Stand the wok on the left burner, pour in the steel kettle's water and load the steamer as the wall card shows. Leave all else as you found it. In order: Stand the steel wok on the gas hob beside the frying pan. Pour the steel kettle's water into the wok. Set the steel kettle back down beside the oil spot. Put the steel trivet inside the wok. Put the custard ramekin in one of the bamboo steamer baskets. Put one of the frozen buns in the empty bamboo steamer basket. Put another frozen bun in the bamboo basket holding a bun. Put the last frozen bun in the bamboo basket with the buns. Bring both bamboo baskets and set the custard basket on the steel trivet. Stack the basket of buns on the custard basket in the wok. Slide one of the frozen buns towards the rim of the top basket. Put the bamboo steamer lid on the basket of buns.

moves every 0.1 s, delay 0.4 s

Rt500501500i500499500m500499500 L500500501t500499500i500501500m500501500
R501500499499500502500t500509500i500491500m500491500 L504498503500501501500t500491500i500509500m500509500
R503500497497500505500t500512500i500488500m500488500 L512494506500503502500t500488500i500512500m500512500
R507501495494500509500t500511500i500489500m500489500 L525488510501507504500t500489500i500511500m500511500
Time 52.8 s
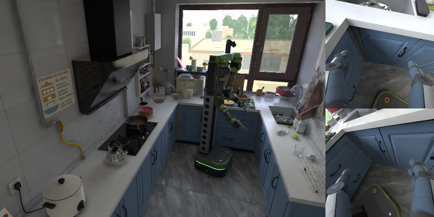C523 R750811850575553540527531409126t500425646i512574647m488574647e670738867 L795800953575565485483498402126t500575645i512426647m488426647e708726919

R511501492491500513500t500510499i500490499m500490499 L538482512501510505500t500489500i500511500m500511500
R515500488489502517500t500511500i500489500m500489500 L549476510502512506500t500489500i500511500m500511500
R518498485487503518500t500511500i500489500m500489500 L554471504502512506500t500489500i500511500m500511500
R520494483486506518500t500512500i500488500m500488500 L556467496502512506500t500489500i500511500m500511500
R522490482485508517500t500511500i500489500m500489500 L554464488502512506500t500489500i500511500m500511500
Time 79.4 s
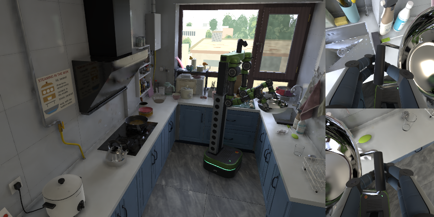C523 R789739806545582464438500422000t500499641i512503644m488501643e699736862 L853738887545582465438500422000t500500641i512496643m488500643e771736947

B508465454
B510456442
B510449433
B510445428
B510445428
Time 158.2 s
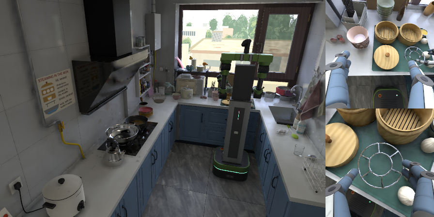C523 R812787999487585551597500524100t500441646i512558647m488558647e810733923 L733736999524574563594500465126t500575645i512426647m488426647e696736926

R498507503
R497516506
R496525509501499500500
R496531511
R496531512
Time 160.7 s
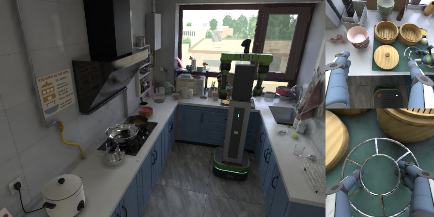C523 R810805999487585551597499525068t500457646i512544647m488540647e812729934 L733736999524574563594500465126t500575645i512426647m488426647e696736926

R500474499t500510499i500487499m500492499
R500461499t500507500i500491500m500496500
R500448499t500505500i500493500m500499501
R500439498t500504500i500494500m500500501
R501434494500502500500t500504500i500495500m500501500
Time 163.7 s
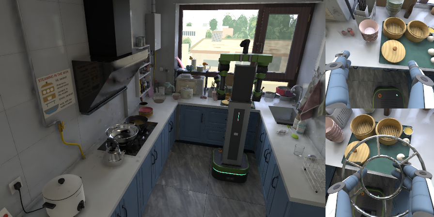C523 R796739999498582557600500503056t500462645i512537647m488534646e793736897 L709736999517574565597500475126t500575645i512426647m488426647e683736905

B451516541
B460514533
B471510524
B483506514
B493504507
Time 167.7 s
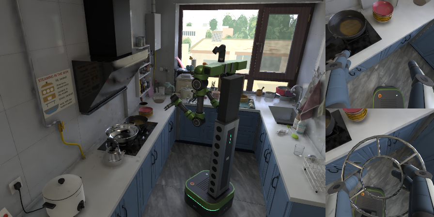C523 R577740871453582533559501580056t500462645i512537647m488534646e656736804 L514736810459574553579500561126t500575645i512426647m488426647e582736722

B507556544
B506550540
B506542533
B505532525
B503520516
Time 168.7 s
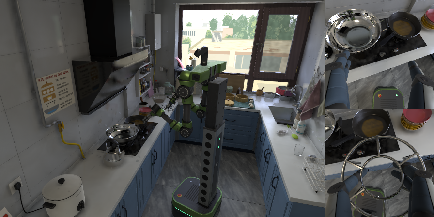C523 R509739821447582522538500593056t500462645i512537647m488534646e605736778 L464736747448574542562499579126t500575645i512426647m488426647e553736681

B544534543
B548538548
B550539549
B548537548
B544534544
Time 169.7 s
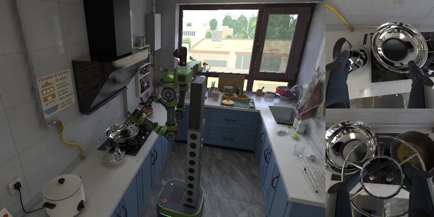C523 R436739788443582506511500599056t500462645i512537647m488534646e539736771 L412736704439574526538499592126t500575645i512426647m488426647e515736663

hold
hold
hold
hold
hold
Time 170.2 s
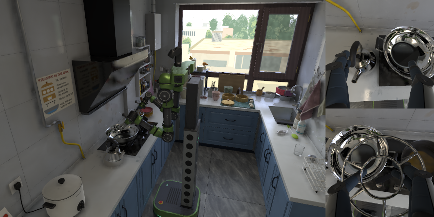C523 R428739782442582504508500600056t500462645i512537647m488534646e531736769 L407736697437574524535500594126t500575645i512426647m488426647e511736660

hold
hold
hold
hold
hold
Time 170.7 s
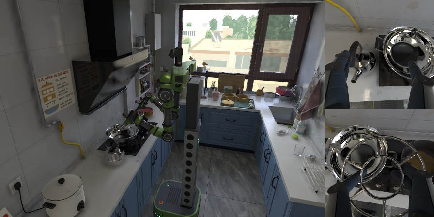C523 R427739782443582504508500600056t500462645i512537647m488534646e531736769 L406736697438574524535499594126t500575645i512426647m488426647e511736660

hold
R494503494500500499500
R487507487500499497500
R475513478499499495500
R465517470499498494500
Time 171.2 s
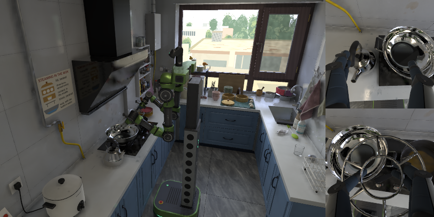C523 R427739782443582504508500600056t500462645i512537647m488534646e531736769 L406736697437574524535500594126t500575645i512426647m488426647e511736660

R458521464499498493500
R455522461499498492500
R454523459499498491500
R454524460499498491500
R457529463499498492500
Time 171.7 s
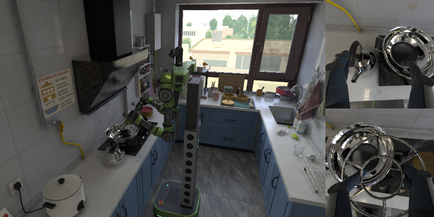C523 R416745773448586502506501600056t500462645i512537647m488534646e522735771 L406736697437574524535500594126t500575645i512426647m488426647e511736660

R462534467499499493500
R471541474499499495500
R480546482499499497500
R489549490
R496548495
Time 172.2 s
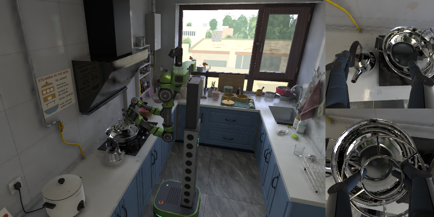C523 R397757758460592500504502600056t500462645i512537647m488534646e504730769 L406736697437574524535500594126t500575645i512426647m488426647e511736660

R500541498
R501532500500500500500
R501519501
R501509501
hold
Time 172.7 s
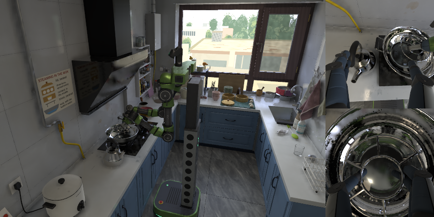C523 R392777753463593499503502600056t500462645i512537647m488534646e500728768 L406736697437574524535500594126t500575645i512426647m488426647e511736660

hold
hold
hold
hold
hold
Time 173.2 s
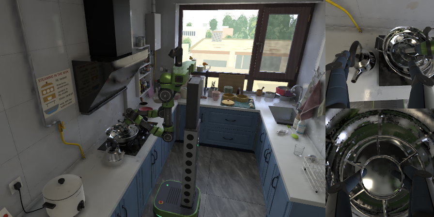C523 R391782753463593499503502600056t500462645i512537647m488534646e499728768 L406736697437574524535500594126t500575645i512426647m488426647e511736660

hold
hold
R502506500
R502514500
R502523500
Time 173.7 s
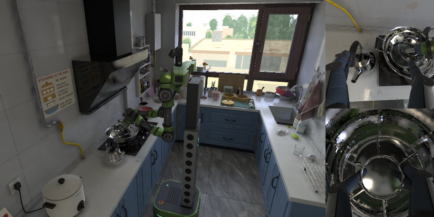C523 R392782753463593499503502600056t500462645i512537647m488534646e499728768 L406736697437574524535500594126t500575645i512426647m488426647e511736660

R501527500
R501526500
R501521500
R501515500
R501510500
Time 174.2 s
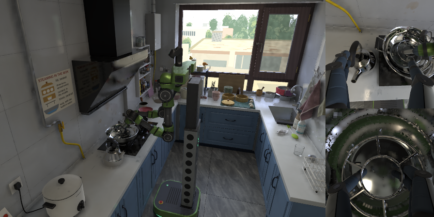C523 R392788753463593499503502600056t500462645i512537647m488534646e499728768 L406736697437574524535500594126t500575645i512426647m488426647e511736660

R501506500
hold
Rm500499500
Rt500503500
hold
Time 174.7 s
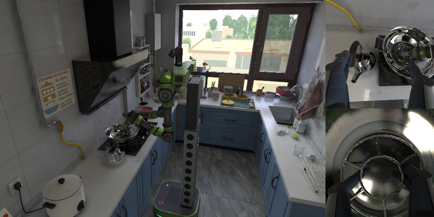C523 R392795753463593499503502600055t500463645i512537647m488534646e498728768 L406736697437574524535500594126t500575645i512426647m488426647e511736660

Ri500496499m500501500
R501499500t500503500
hold
Ri500497500
hold
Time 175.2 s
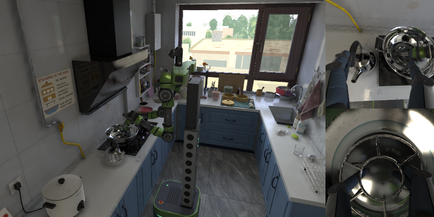C523 R392795753463593499503502600055t500463645i512536647m488534646e498727768 L406736697437574524535500594126t500575645i512426647m488426647e511736660

Rt500501500i500498500 Lt500493500i500507499m500507499
Rt500494501i500505501m500508501 Lt500487500i500512499m500512499
Rt500485501i500515501m500517501 Lt500488500i500510499m500510499
Rt500481500i500519500m500521500 Lt500489500i500511500m500510500
Rm500519499 Lt500488500i500512500m500512500
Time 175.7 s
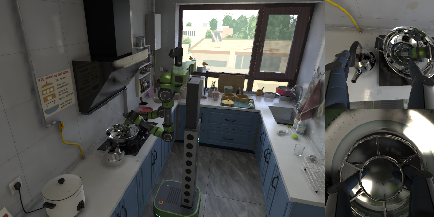C523 R392795753463593499503502600056t500463645i512537646m488534646e498728768 L406736697437574524535500594126t500574646i512428647m488428647e511736660

Rm500514498 Lt500489500i500512500m500512500
Rm500510499 Lt500489500i500512500m500511500
Rm500504500 Lt500489500i500512500m500512500
Rm500498501 Lt500489500i500512500m500512500
Rm500495501 Lt500489500i500512500m500512500
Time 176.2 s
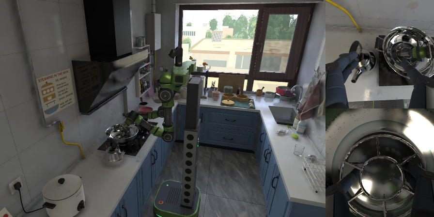C523 R392795753463593499503502600096t500443646i512555647m488557646e498728768 L406736697437574524535500594089t500554646i512447647m488447647e511736660

Lt500488500i500512500m500512500
Rm500497500 Lt500488500i500511500m500512500
Lt500493498i500505499m500506499
Rm500498500 Lt500498500i500502500m500502500
Lt500494499i500504499m500504499
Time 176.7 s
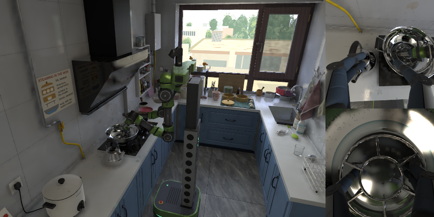C523 R392795753463593499503502600098t500442645i512556647m488558647e498728768 L406736697437574524535500594056t500537646i512465647m488464647e511736660

Lt500485497i500512498m500511498
Lt500498500i500502500m500502500
Lt500504501i500498501m500498501
R502497500 Lt500508502
R506489500
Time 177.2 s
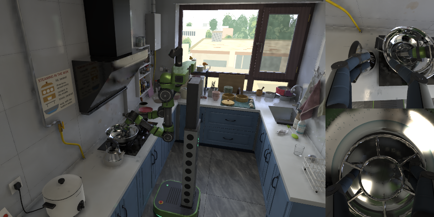C523 R392795753463593499503502600097t500442645i512556647m488557646e498728768 L406736697437574524535500594034t500525644i512474646m488474646e511736660

R510478501
R514465501
R514453501m500501500
R511442500
R508435501500500501500
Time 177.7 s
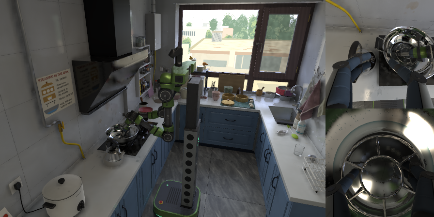C523 R393792753463593499503502600097t500442645i512556647m488556647e500728768 L406736697437574524535500594039t500529646i512472647m488472647e511736660

R509432505500501501500
R514434511501502503500
R523440521501504506500
R532450532502506509500 L501499497
R539461542502509512500 L500498491500498501500
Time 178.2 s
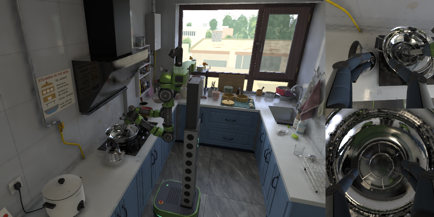C523 R397769753462592499503502600097t500442645i512556647m488557647e504730768 L406736697437574524535500594040t500529646i512472647m488472647e511736660

R544470547503510513500 L498498483500496501500
R546476549503511514500 L496498475500494502500
R545479550503510514500 L494497469500493502500
R544481548503510514500 L493497466500493502500
R540482544503509513500 L493497467500493502500
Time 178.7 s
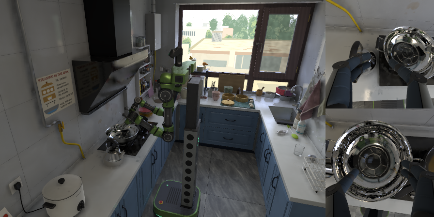C523 R409749766450587505512501599097t500442645i512556647m488557647e518734770 L406736695437574523533500594040t500529646i512472647m488472647e511736661

R533486535503508510500 L494498471500494501500
R523489525502506507500 L496498478500495501500
R513494514 L498499487
hold
hold
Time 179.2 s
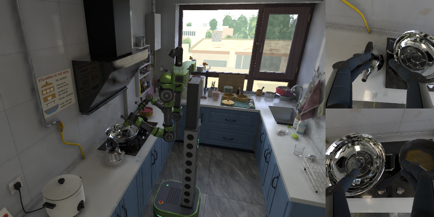C523 R426740785436575516525501597097t500442645i512556646m488557647e539736766 L403735682433572517524500597040t500529646i512472647m488472647e511736661

hold
hold
hold
hold
hold
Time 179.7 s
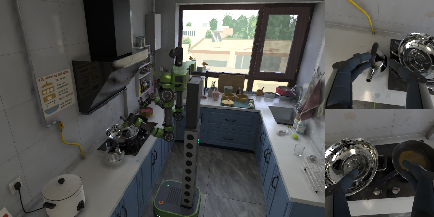C523 R429739789435573519528500596097t500442645i512556646m488557647e542736764 L402735679432572515522500598040t500529646i512472647m488472647e511736662

L502499501
hold
hold
hold
hold
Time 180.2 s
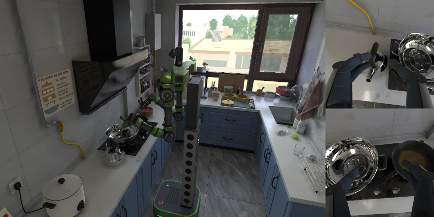C523 R430739789435573519528500596097t500442645i512556646m488557647e542736764 L402735679432572515522500598040t500529646i512472647m488472647e511736662

B496497496
B488490489
B477481480
R506498503500500501500 B468474472
R508498504 B459468465
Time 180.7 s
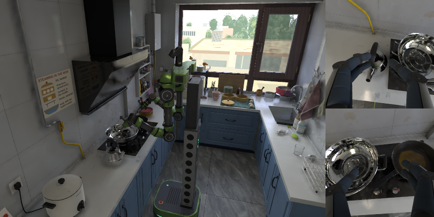C523 R430739789435573519529500596097t500442645i512556646m488557647e543736765 L402735679432572515522500598040t500529646i512472647m488472647e512736662

B453464460
L502499500 B450461457
B450461456
B451462457
B455466460
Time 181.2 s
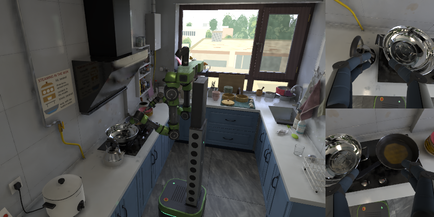C523 R462739809437573527539500592097t500442645i512556646m488557647e571736771 L422735703434572523533500595040t500529646i512472647m488472647e529736673

B461470465
B468475471
B477482480
B488490489
B497494495
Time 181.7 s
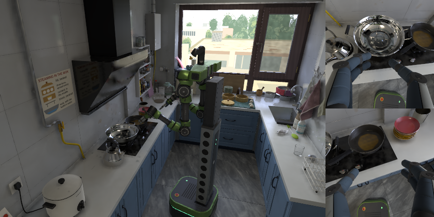C523 R508739831442573536552500585097t500442645i512556646m488557647e610736777 L453734732438572532547500588040t500529646i512472647m488472647e553736686

B500489492
B499477484
B497464475
B495453468
B493445462
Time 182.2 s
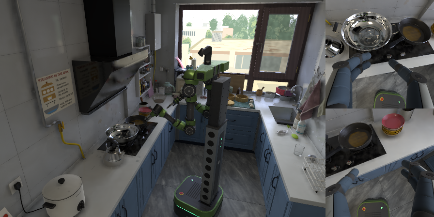C523 R521739836444573539556500583097t500442645i512556646m488557647e622736778 L461735740440572535551500586040t500529646i512472647m488472647e560736690

B493440459
B493438457
B493439457
B493442459
B494448463
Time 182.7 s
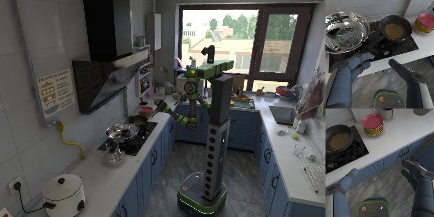C523 R554739865449573545566500575097t500442645i512556646m488557647e645736794 L482734777445572542561500579040t500529646i512472647m488472647e573736714

B495455468
B497465475
B498476483
B499489492
B502493495
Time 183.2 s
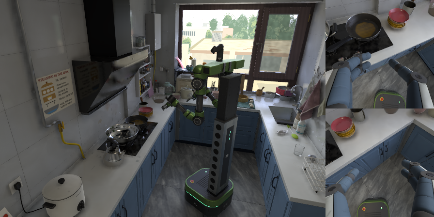C523 R594739892456573552576500565097t500442645i512556646m488557647e674736809 L511735816451572550572500570040t500529646i512472647m488472647e592736741

B507487490
B511474480
B515462471
B519452465
B522445460
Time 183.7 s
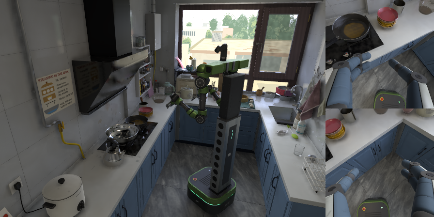C523 R604738898458573554579499561097t500442645i512556646m488557647e683736814 L518735825454572552575499567040t500529646i512472647m488472647e597736749

B523441456
B523440455
B523442456
B521446459
B519452464
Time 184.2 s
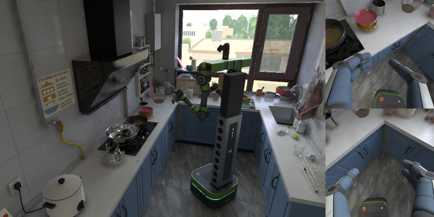C523 R639739929466573559587500550097t500442645i512556646m488557647e703736832 L543735868461572557583500556040t500529646i512472647m488472647e610736779

B516461471
B512472478
B507484487
B504493494
B507494494
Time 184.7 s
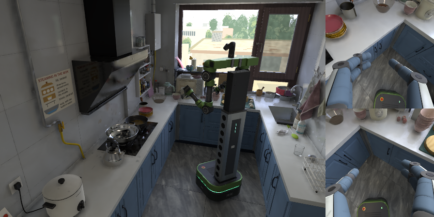C523 R677739953474573563593501537097t500442645i512556646m488557647e727736848 L574735906470572562590500544040t500529646i512472647m488472647e627736809

B515486486
B525476477
B534467469
B540461464
B544456459
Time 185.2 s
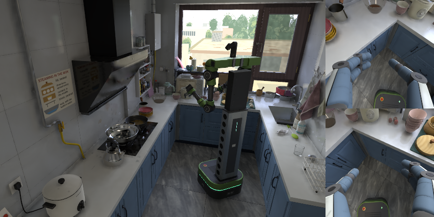C523 R685738957477573565594499533097t500442645i512556646m488557647e733736853 L580735915473572564592499540040t500529646i512472647m488472647e632736818

B546454457
B546455457
B543457459
B539461462
B535466467
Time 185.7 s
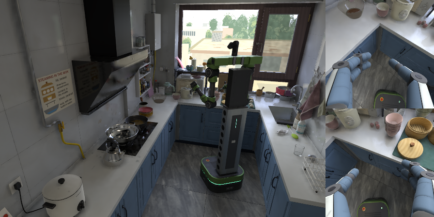C523 R720739985486573567598500520097t500442645i512556646m488557647e751736873 L609735958482572567596500527040t500529646i512472647m488472647e645736853

B528473474
B519481482
B510491490
B506497495
B510497492
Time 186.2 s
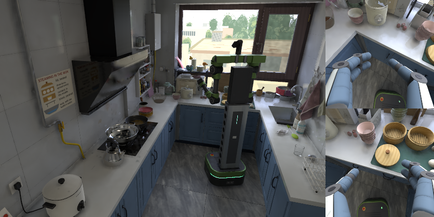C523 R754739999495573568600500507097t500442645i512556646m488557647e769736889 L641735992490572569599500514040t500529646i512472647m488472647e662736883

B521494485
B533490476
B543486469
B550482464
B554480460
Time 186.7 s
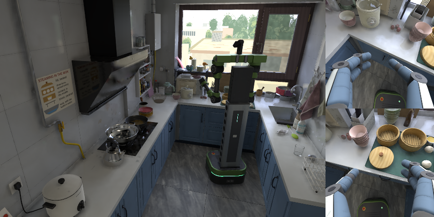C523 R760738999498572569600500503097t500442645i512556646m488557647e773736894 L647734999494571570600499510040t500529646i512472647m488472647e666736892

B556480458
B556481458
B554481460
B550482462
B544485467
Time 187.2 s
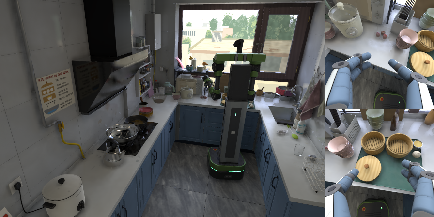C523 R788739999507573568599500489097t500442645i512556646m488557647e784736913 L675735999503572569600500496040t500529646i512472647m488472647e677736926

B536488473
B527491480
B516495488
hold
hold
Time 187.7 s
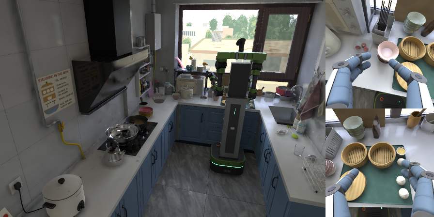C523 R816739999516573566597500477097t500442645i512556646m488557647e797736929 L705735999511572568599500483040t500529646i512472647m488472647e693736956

hold
hold
hold
hold
hold
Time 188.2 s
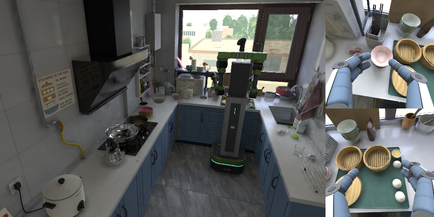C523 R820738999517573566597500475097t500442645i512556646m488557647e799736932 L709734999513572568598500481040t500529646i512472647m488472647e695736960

hold
hold
hold
hold
hold
